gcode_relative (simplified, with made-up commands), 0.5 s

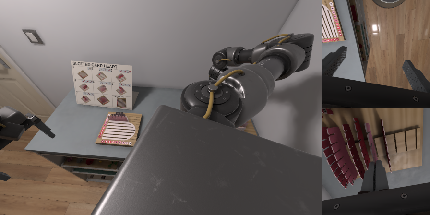R 58 -715 133, 0 0 -100, -33 94 0, 1. L 454 -57 394, 0 0 -100, 0 100 0, 110. Base. Head -66 49. Camera 82 -72 734, 27 -60 -75, -91 -41 0

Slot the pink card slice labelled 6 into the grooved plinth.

T1 G91 G1 X98.3 Y65.9 Z29.7 A0.0 B0.0 C0.0 S0.0
